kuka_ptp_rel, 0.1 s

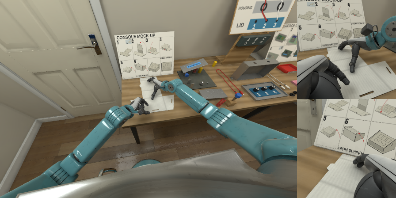R joints 40 22 -40 72 46 -37 34, 604 -101 822, 5 58 -82, 100 -2 5, 96, tips 16 -37 106, 21 129 107, 5 132 107. L joints 22 14 -48 111 11 -59 69, 427 -58 870, -2 -64 -76, -100 1 2, 24, tips 15 -20 125, 15 -74 126, 6 -44 74. Torso joints 326. Base. Head -10 54. Camera 134 -12 1372, 58 -10 -81, -17 -99 0

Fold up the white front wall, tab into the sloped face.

R: PTP_REL {A1 -1.96, A2 0.97, A3 0.51, A4 3.39, A5 -1.84, A6 -0.79, A7 1.94}
L: PTP_REL {A1 -0.10, A2 0.07, A3 0.02, A4 -0.45, A5 0.06, A6 0.55, A7 -0.12}
L: GRIP(23.9)
